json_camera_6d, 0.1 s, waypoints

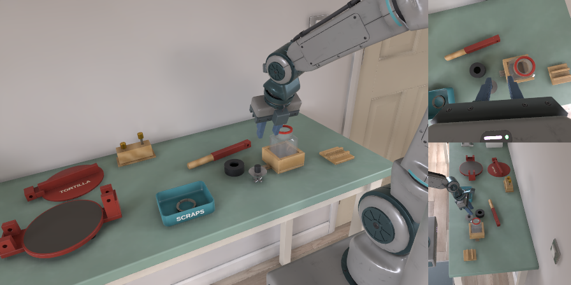R 144 -30 776, -3 60 80, 96 -19 18, 35. Camera 494, -8 -87 -48
{"arm": {"position": [0.144, -0.030, 0.776], "rotation": [-0.265, -0.779, 0.569, 0.964, -0.194, 0.183], "gripper": 0.035}}

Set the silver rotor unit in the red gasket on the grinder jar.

{"arm": {"position": [0.117, 0.031, 0.777], "rotation": [-0.348, -0.759, 0.551, 0.935, -0.238, 0.263], "gripper": 0.038}}
